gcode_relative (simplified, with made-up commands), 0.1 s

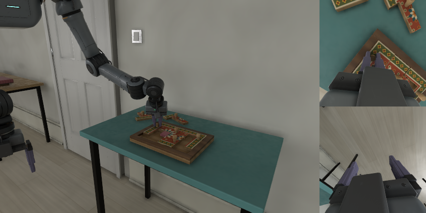R 387 -60 66, 0 0 -100, 0 -100 0, 94. L 337 527 51, -27 28 -92, 73 68 0, 16. Base. Camera 1034 -46 434, -73 61 -32, 64 77 0

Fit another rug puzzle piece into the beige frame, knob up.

T2 G91 G1 X0.0 Y0.0 Z0.0 A0.0 B0.0 C0.0 S27.4
